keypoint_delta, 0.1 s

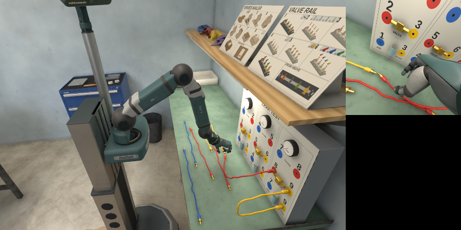R 267 810 871, 6 97 21, 99 -4 -10, 23, tips 15 21 124, 15 73 125, 7 44 74. Base. Camera 909, -3 52 86, 100 6 0

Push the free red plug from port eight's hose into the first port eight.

R491530495512489536501492525t500500500i500500500m500500500 B500500500
